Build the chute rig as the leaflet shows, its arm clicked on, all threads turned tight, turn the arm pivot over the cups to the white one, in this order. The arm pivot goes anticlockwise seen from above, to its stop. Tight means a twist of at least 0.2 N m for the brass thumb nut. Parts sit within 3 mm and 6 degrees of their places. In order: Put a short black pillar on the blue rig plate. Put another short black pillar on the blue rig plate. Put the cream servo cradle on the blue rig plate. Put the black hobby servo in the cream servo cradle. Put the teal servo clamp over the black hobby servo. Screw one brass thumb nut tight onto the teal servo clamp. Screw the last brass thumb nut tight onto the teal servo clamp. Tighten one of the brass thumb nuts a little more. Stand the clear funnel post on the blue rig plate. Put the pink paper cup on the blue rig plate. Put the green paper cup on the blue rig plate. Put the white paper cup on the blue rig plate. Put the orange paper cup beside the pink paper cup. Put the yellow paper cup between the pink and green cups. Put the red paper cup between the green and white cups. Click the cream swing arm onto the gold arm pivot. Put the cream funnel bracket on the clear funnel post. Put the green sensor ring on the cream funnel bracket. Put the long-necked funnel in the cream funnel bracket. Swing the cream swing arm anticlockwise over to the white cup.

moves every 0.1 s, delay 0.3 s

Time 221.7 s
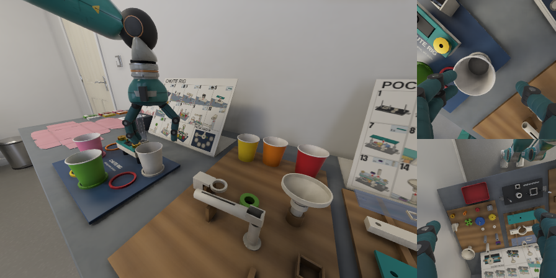C524 R585475200500600500430500571126t500425646i512574647m488574647e586442129 L466537340499600501599501513082t500550646i512451647m488451647e399456325 E546524

L562497507500491499500
L562497508500491499500
L561497508500490500500
L561497507501490500500
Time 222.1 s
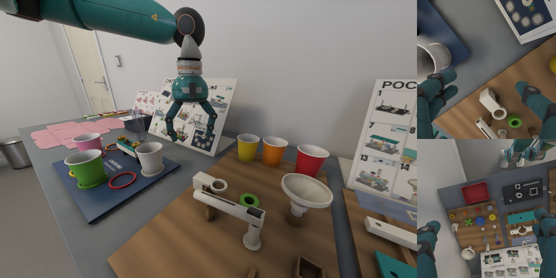C524 R585475200500600500430500571126t500425646i512574647m488574647e586442129 L492535342499600500596501528082t500550646i512451647m488451647e422468335 E546524

L561497507501491499500
L561497507501491499500
L560497508501491499500
L552497507501492499500
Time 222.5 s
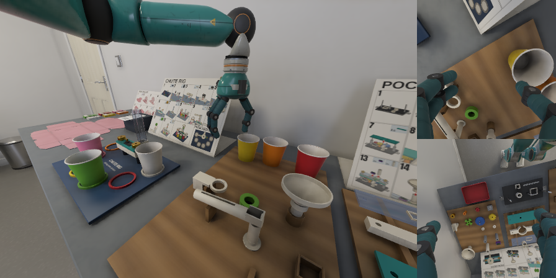C524 R585475200500600500430500571126t500425646i512574647m488574647e586441128 L520533345499600499591501542082t500550646i512451647m488451647e449474337 E546524

L541499505501493499500
L526507504501496499500
L513514502501498499500
L504511501
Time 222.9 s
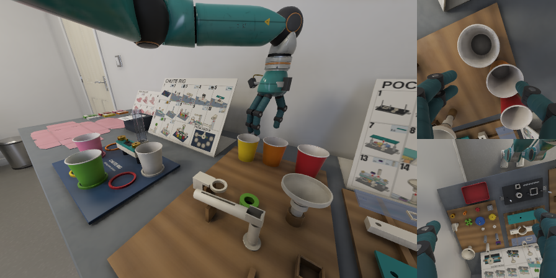C524 R585475200500600500430500571126t500425646i512574647m488574647e586441129 L544532348500600499585501553082t500550646i512451647m488451647e473475331 E546524

hold
hold
L500500500
L500502501t500504500i500496500m500496500
